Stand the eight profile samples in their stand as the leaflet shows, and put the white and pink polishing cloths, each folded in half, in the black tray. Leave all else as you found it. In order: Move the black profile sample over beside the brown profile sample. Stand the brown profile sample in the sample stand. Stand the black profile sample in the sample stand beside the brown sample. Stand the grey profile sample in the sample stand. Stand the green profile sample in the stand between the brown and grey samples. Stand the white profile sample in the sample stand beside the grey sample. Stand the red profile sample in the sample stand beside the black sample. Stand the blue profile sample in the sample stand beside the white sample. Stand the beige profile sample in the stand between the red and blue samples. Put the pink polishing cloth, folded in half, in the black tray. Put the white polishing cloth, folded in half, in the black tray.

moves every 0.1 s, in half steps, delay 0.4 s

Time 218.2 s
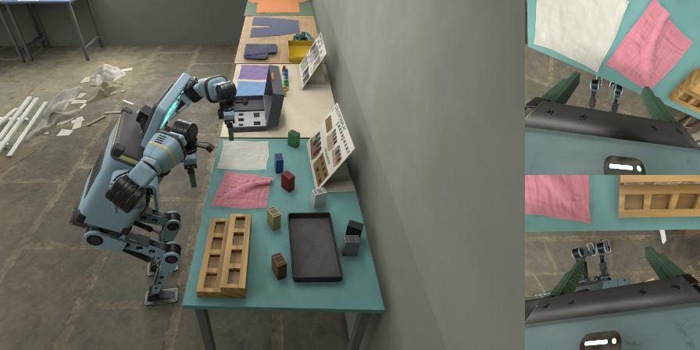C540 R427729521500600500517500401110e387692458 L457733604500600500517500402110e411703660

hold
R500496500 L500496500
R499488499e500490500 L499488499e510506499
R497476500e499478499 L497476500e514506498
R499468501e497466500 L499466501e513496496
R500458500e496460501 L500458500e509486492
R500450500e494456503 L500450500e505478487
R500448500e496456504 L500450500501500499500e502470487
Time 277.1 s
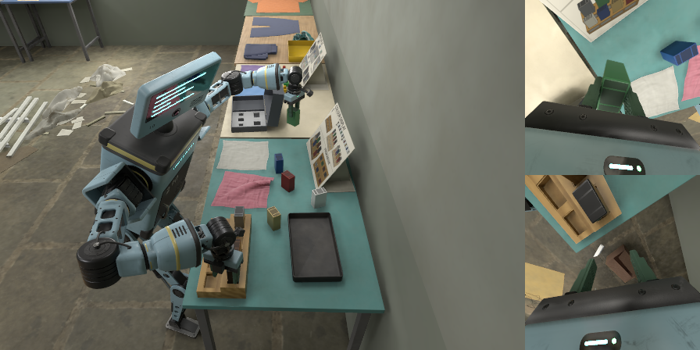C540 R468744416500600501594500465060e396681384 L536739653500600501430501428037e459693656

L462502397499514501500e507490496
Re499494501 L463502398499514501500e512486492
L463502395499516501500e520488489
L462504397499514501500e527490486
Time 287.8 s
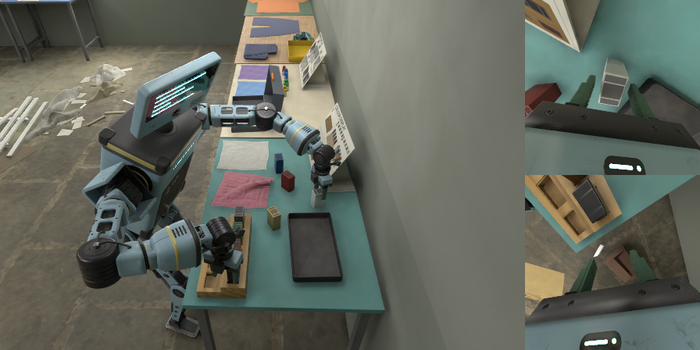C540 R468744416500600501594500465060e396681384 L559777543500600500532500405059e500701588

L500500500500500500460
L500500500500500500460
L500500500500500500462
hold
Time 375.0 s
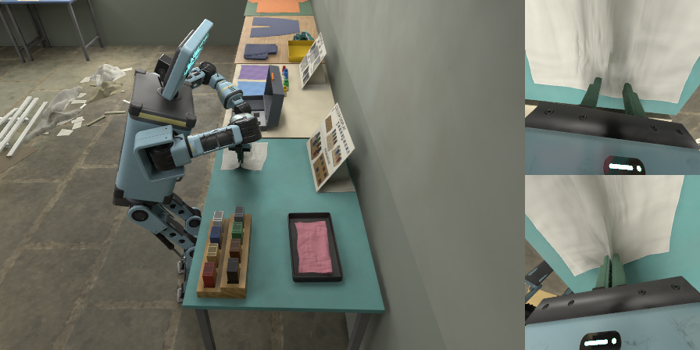C540 R464784619498600500599502487002e482694551 L469793667500600500401500513038e419707716

L500506500500500500490
hold
hold
hold
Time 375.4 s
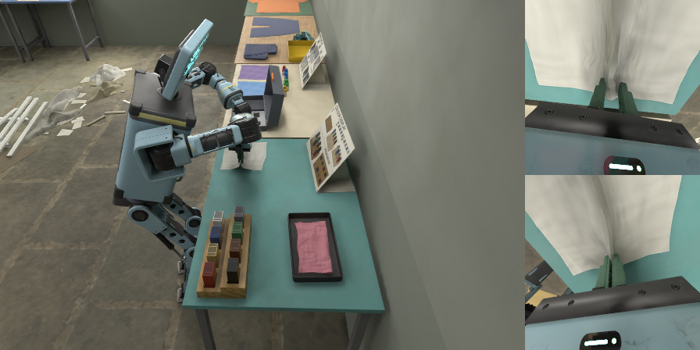C540 R464784619498600500599502487002e482693551 L469793667500600501401499513020e419707716

hold
L500502500500500500495
L500504500500500500495
hold
L499500501
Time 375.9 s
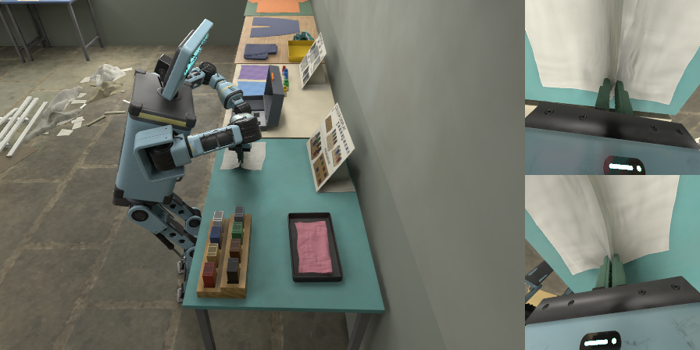C540 R464784619498600500599502487002e482694551 L469793667500600501401500513010e419707716

L499496501
L500492500
L500482500
L499474499
L500468500
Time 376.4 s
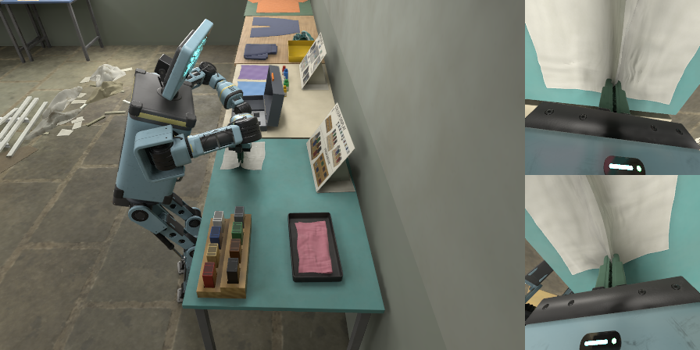C540 R464784619498600500599502487002e482693551 L469793667500600501401500513003e419707716

L500468500
L500480500
L500494500
hold
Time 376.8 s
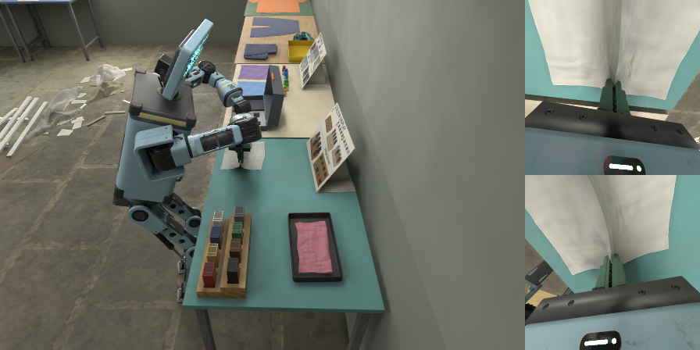C540 R464784619498600500599502487002e482693551 L469788667500600501401500513003e418705717

hold
R500484500 L500484500
R499462501 L500462497
R500436503 L500436497
R501418499 L499418496e493462504
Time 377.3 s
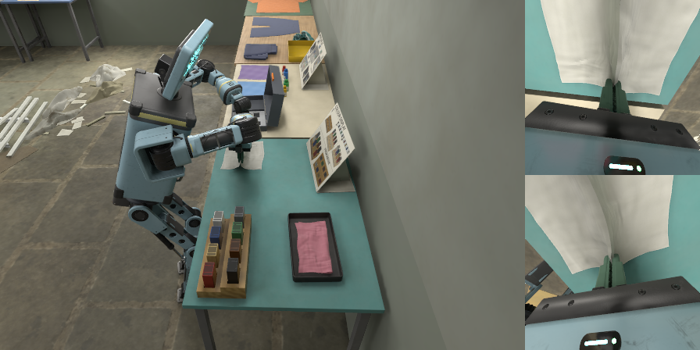C540 R464784619498600500599502487002e482693551 L469785667500600501401500513003e417703717

R503410483501498501500e501442469 L502410482499498501500
R511414465501494501500 L504416461499494501500
R528432439500486500500 L504434436500486500500
R539456415499478501500 L503456418500478500500
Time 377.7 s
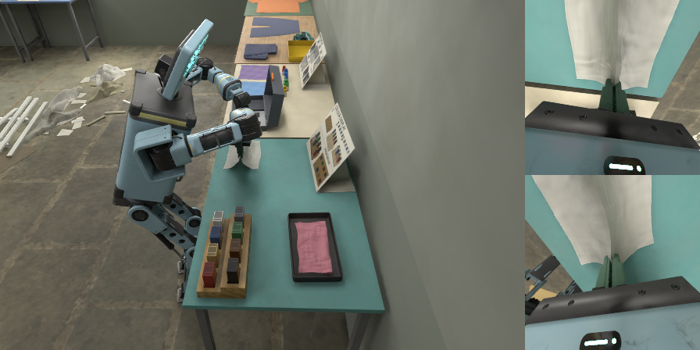C540 R464774619498600500599502487002e482689549 L469775666500600501401500513003e416701718

R542474407499474501500e511482400 L505472408500474500500
R543482405500474503500e504484401 L507482404500474500500
R542484407499476501500e500492400 L507486401500476500500
R542484407500476500500e494498402 L507484401500476500500
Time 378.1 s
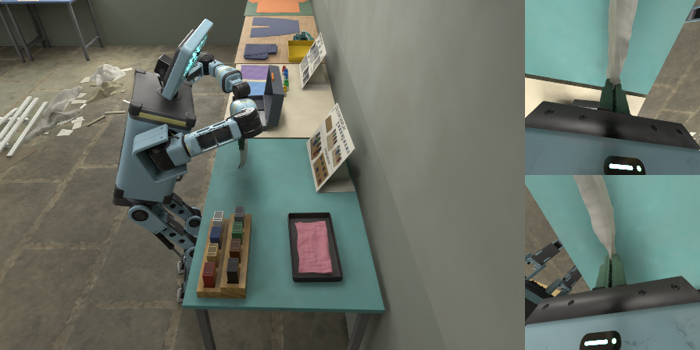C540 R468759611499600501600501493002e483678538 L470759658500600500400500507003e419693716

R542488407499476501500e490504403 L505486400500476500500
R542484410500476500500e483500404 L507482398499474499500
R540484411500474500500e478504409 L507484398499476499500
R540484411500474503500e475508414 L507486398499476499500
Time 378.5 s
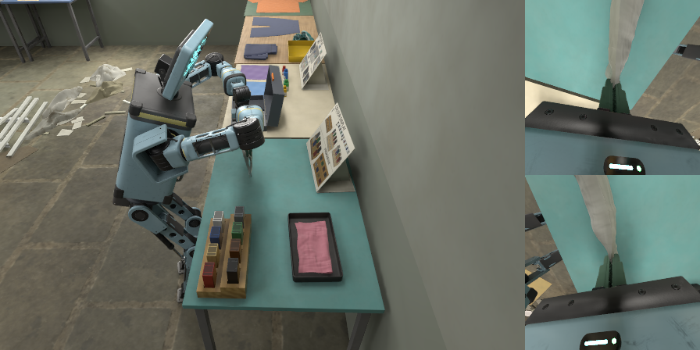C540 R479753588499600500599501514002e485675516 L471754635500600501401500486003e434689705

R539486415500476503500e473508421 L508486400499476499500
R537486422500478500500e472506431 L509486407499478499500
R526490440500484500500e478506450 L506490429500484500500
R519494461500490500500e484504468 L502492452500490500500
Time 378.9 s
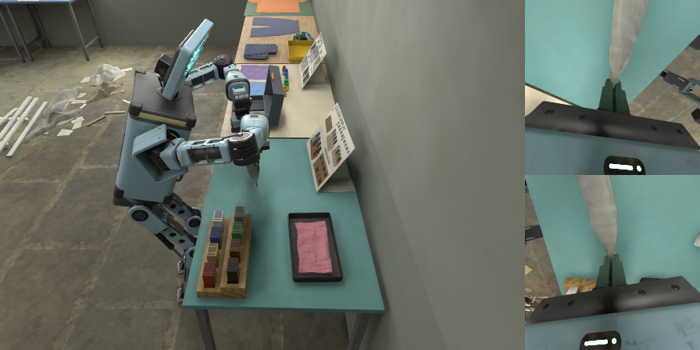C540 R489750568499600500594501533002e481676494 L472750613500600501405500468003e448686688

R511498482499494499500e491502484 L502496476497494500500
Re497496497
R499500501
hold
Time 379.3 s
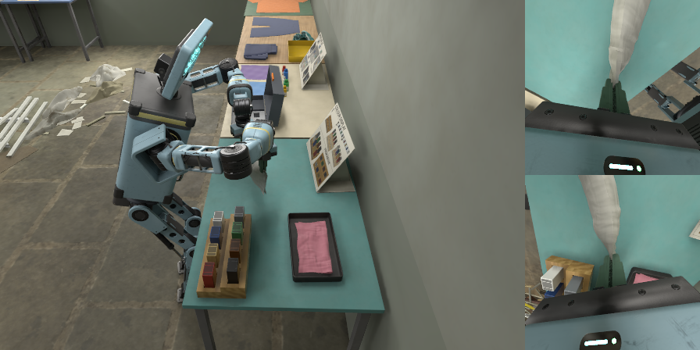C540 R496747553499600500589501546002e475677480 L474748594500600501411501454003e456684671

hold
hold
hold
B502499498
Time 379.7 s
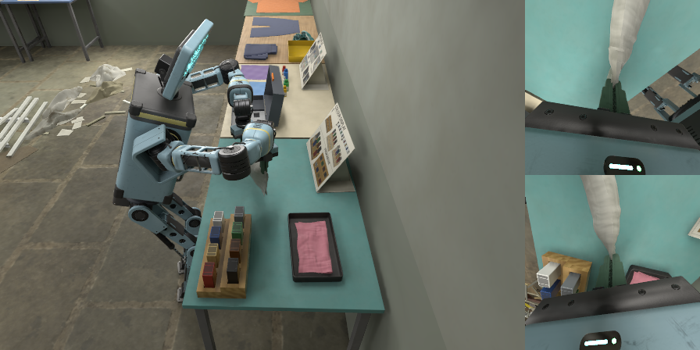C540 R497747551500600500588500547002e474677478 L474747593500600500412500453003e457684668

B507495490
B514488477
B522481465
B529474454
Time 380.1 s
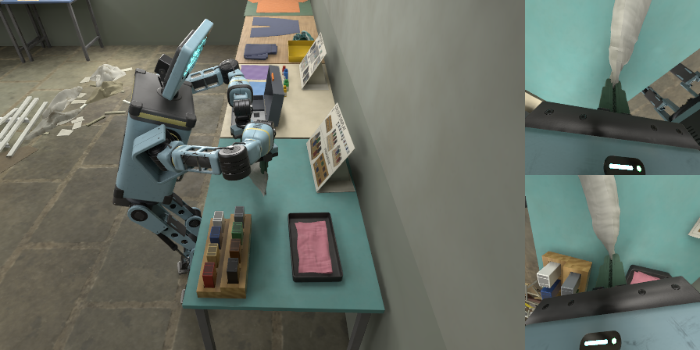C540 R497747551500600500588500547002e474677478 L474747593500600500412500453003e457684668

R504502496 B535469446
B538466440
B540465436
B540464435
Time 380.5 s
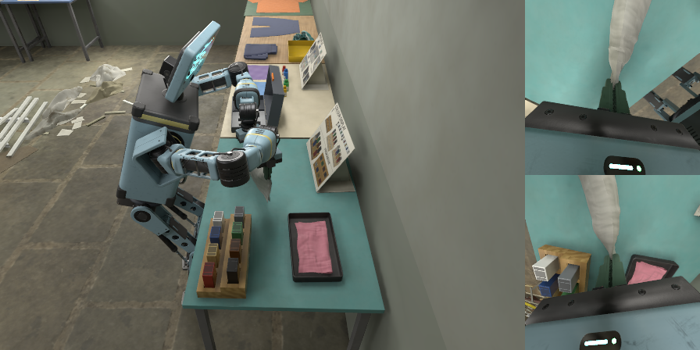C540 R502747538500600499592500540002e474677469 L483747581501600500408500460003e469684660

B540464437
B537467441
B533471447
B527476456
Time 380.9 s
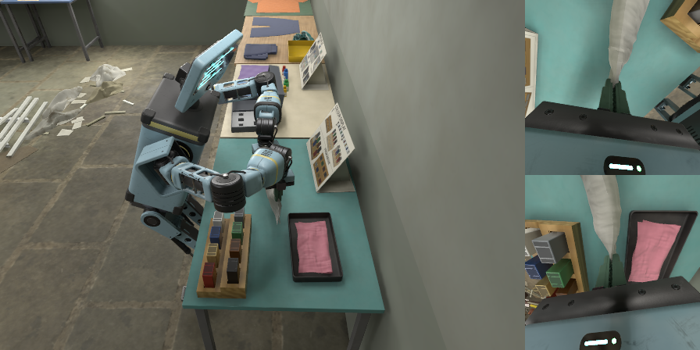C540 R511747508500600500597500525002e471677442 L499747554500600500403500475003e501684631

B521482467
B513489479
B506495491
hold
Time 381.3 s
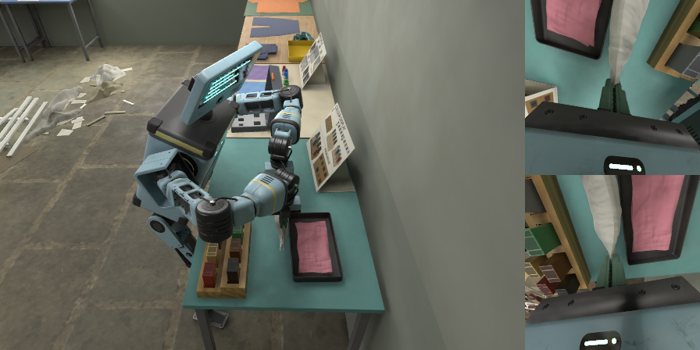C540 R515747470500600500600500505002e463677416 L512748517500600500400500495002e527684596

hold
hold
hold
hold
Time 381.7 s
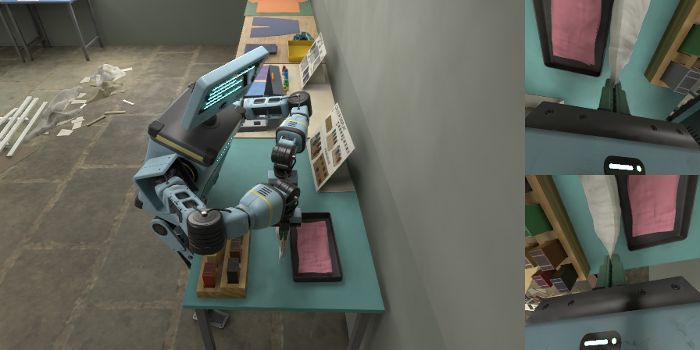C540 R515747459500600500600500500002e459677406 L514748506500600500400500501002e535684581

hold
hold
hold
hold
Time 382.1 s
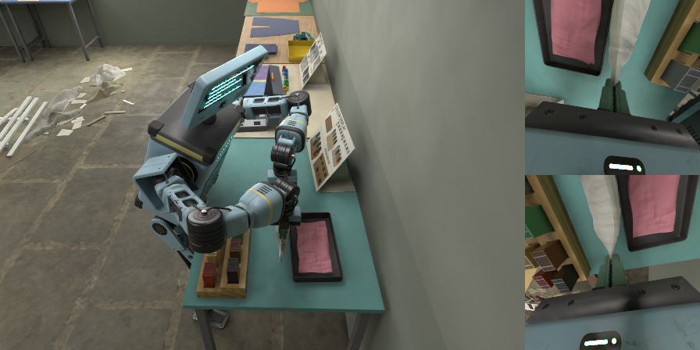C540 R515747460500600500600500500002e459677406 L514747507500600500400500500002e535684582

hold
hold
hold
hold
R503514497 L503514497
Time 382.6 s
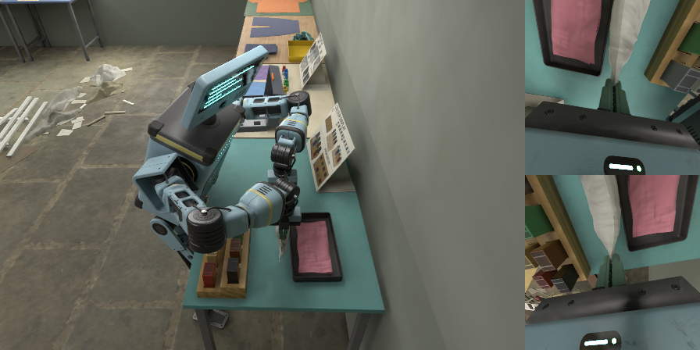C540 R515747460500600500600500500002e459677406 L514747507500600500400500500002e535684581

R506530495 L509530495
R517546495 L519546496
R530552497 L528552498
R541548497 L542548502
R551538499e537516523 L552538501
R557530499e539510527 L558530501
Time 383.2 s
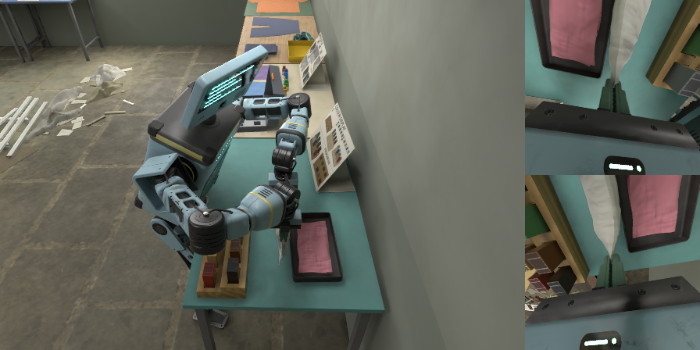C540 R515750459500600500600500500002e460679406 L515751507500600500400500500002e535686581

R561526498 L561526501
R562526500 L561528501
R559530500 L559530502
R557530499 L558530501
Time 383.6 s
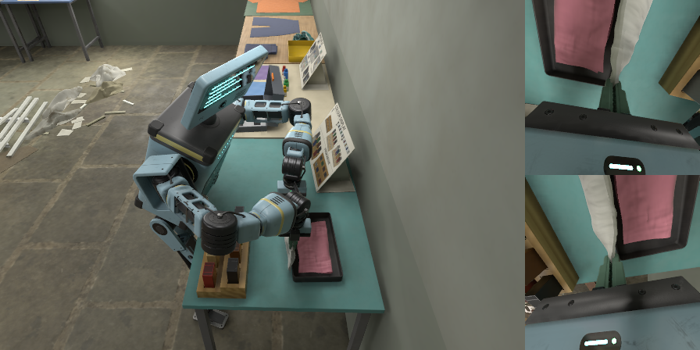C540 R525761459499600500600501500002e467684409 L525762506500600500400500500002e536693582

R557534499 L555534501e500516494
R554538499 L552540501
R551542499e534526537 L552542501
R548542499 L548544502
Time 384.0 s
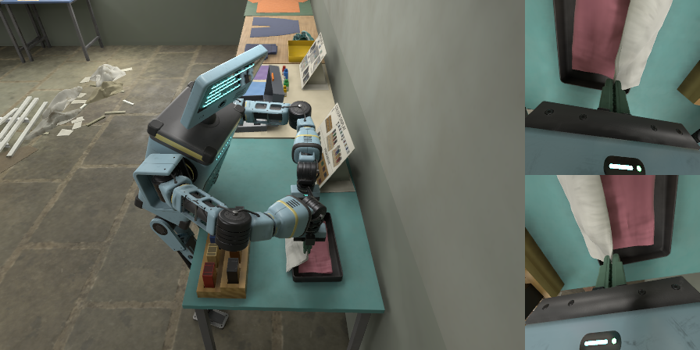C540 R539767459499600500600501500002e476688416 L538768507500600500400500500003e536697583

R545546499 L542546502
R538544500 L537542499
R533540500 L531540498
R526532498 L525534501
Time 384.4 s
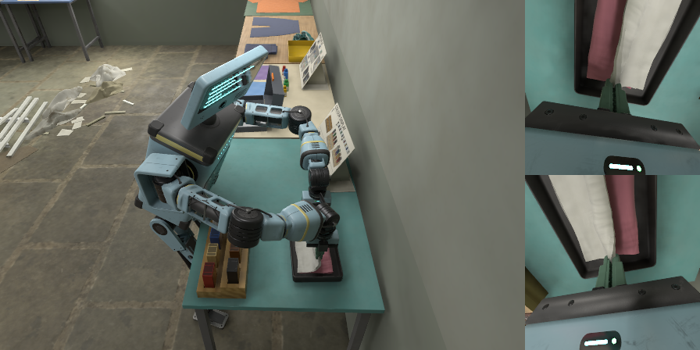C540 R550776459499600500600501500002e484695424 L550777507500600500400500500003e536702581

R518526499 L520528501
R511516500 L511516500
R504506502499500499500 L503504500
hold
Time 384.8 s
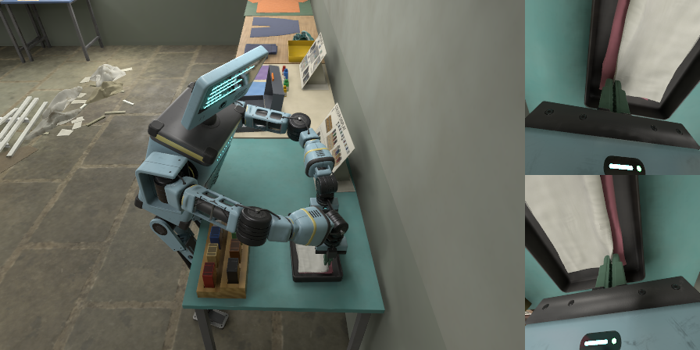C540 R558786459499600500600501500002e489703432 L557786507500600500400500500003e535709578

hold
hold
hold
R500498500500500500520 L500500500500500500519
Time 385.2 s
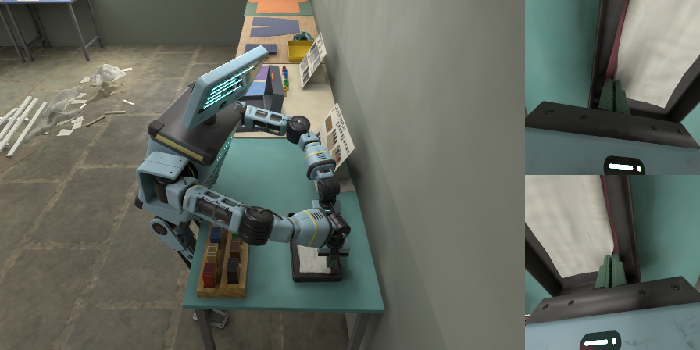C540 R560789460499600500600501500002e491706435 L559789507500600499400500500003e535711577

hold
hold
hold
L500498500
hold
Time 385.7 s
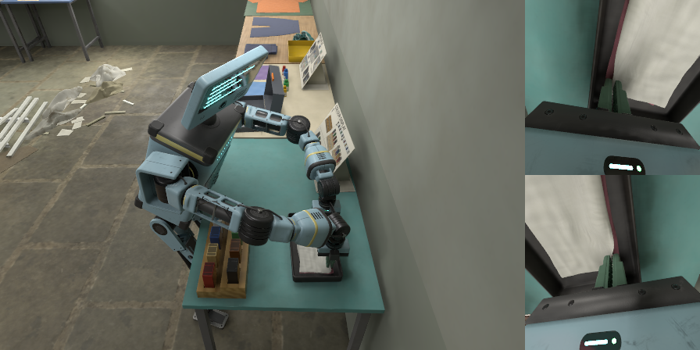C540 R560788460500600500600500500010e491706435 L559789507500600499400500500012e535711577

R500496500 L500496500
R500492500 L500492500
R500484500 L500484500
R500476500 L500476500e503480500
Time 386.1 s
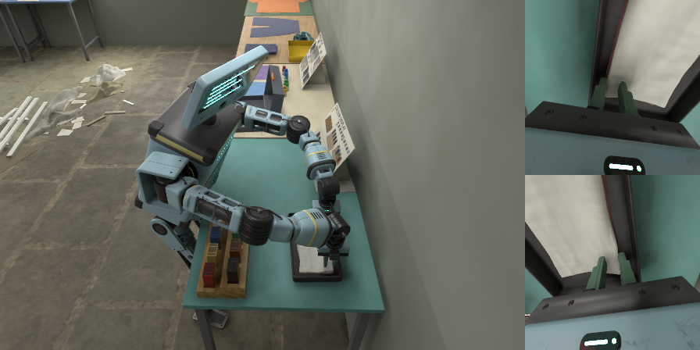C540 R560788460500600500600500500022e491706435 L559789507500600499400500500022e535711577

R500466500 L500466500
R500460500 L500460500
R499460501e497472494 L500460500
R499462501e497472494 L499462499
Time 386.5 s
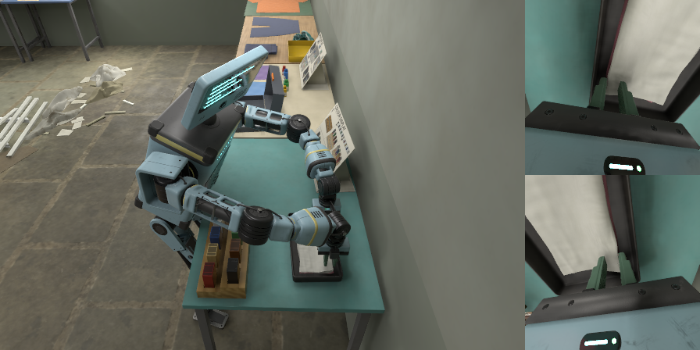C540 R560786459500600500600500500022e491705434 L559786507500600500400500500022e535710578

R500472500 L499472499
R500488500 L499488501
hold
hold
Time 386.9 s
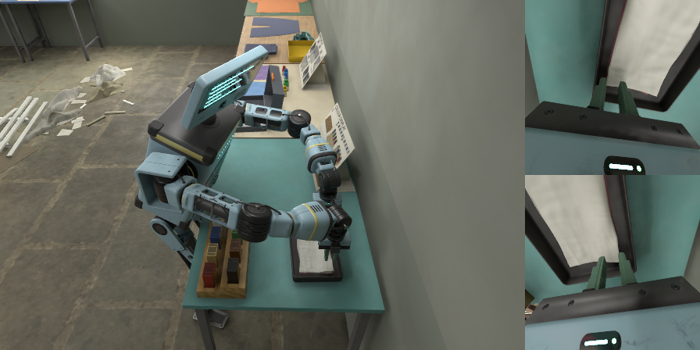C540 R560777460500600500600500500022e490700433 L559778507500600499400500500022e536705579

hold
R500488500 L500488500
R500470500 L500470500
R500448500 L501448499
R499432501 L497432500500500500503e501460501
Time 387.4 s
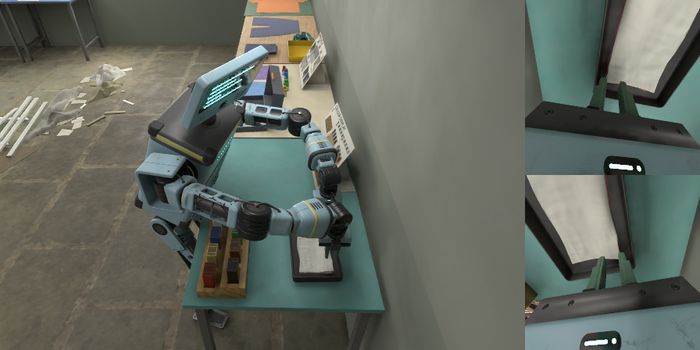C540 R560775460500600500600500500022e490697432 L559775507500600500400500500022e536703579

R493418504 L491418502e501452507
R483410505501500499513 L483412505500500500511e499448514
R467416509 L467416509
R453420517501500501515e468444475 L453418514501500501511
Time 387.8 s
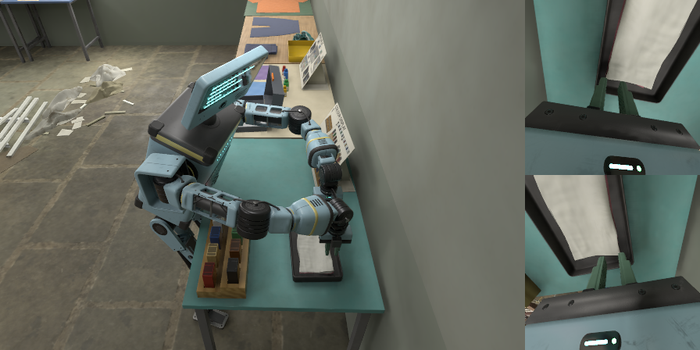C540 R560768459500600499600500500022e489694432 L559769507500600500400500500022e536700580

R444426519 L444426516
R443426518500500503509 L443428518500500500509
R446434518 L446434518
R453444517500500500504 L451442515500500500504
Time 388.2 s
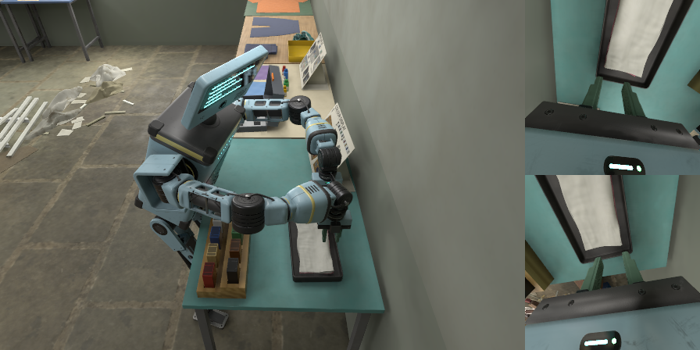C540 R556750461501600500600499500035e485684428 L556750508501600499400501500036e536689583

R464458511 L464458509e494472511
R477472508 L477472505e494476505
R490486504 L490486504
hold
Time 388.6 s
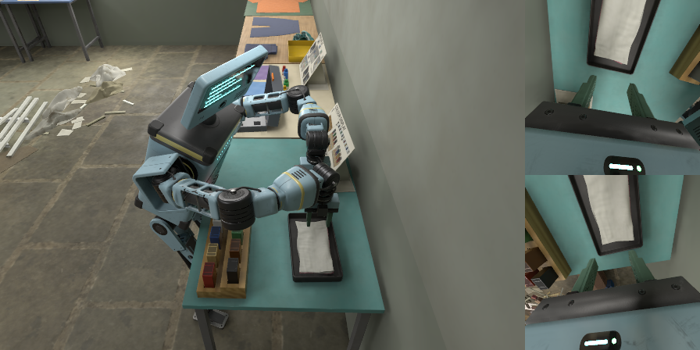C540 R544734464500600500600500500056e478674422 L543734512501600499400501500056e535680589

L500502500
R500502500
hold
hold
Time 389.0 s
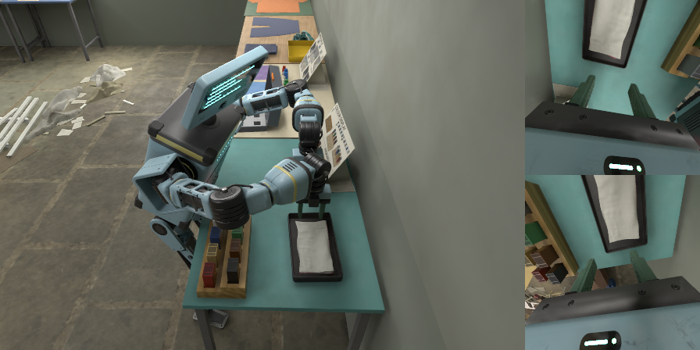C540 R538727466500600500600500500060e474671420 L538727513501600500400501500060e534675591

hold
hold
hold
hold
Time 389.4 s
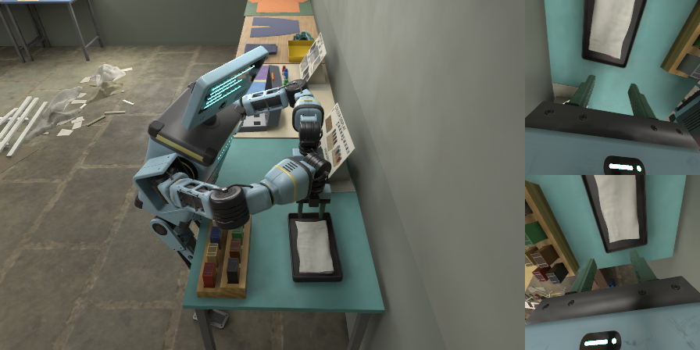C540 R538727466500600500600500500060e474671420 L538728513501600500400501500060e534675591

hold
hold
hold
hold
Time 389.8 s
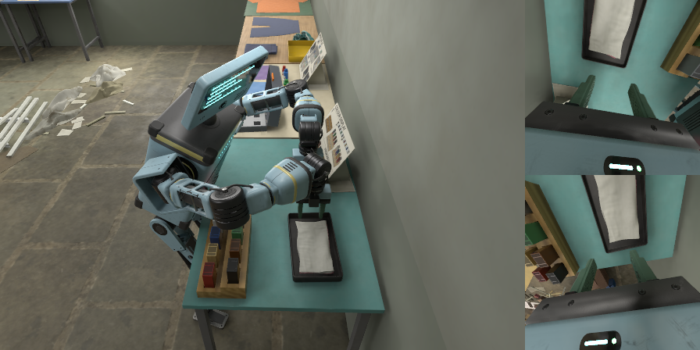C540 R538727466500600500600500500060e474671420 L538728513501600500400501500060e534675591

hold
hold
hold
hold
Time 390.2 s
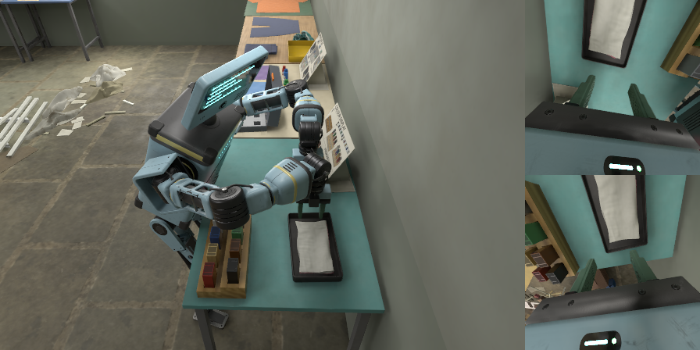C540 R538727466500600500600500500060e474671420 L538728513501600500400501500060e534675591

done
